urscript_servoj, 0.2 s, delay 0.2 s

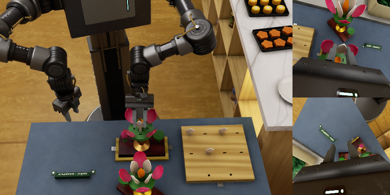R joints 107 33 -117 121 -68 4 129, 452 -233 264, 0 1 -100, -72 69 1, 38. L joints 90 6 -111 110 -68 -44 -4, 536 19 217, 59 -17 -79, -27 -96 0, 28. Torso joints 866. Base. Camera 1326 -138 1382, -61 14 -78, 25 97 -2
servoj([1.8734, 0.5830, -2.0334, 2.1080, -1.1870, 0.0731, 2.2472]) # right
rq_move(167) # right
servoj([1.5773, 0.1126, -1.9292, 1.9234, -1.1836, -0.7725, -0.0757]) # left
rq_move(191) # left
set_torso([0.866])
set_base([0.000, 0.000, 0.0000])

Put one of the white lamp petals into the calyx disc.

servoj([1.8723, 0.5825, -2.0336, 2.1069, -1.1868, 0.0727, 2.2468]) # right
servoj([1.5318, 0.1185, -1.9514, 1.8942, -1.1298, -0.8131, -0.1311]) # left
rq_move(200) # left
set_torso([0.867])
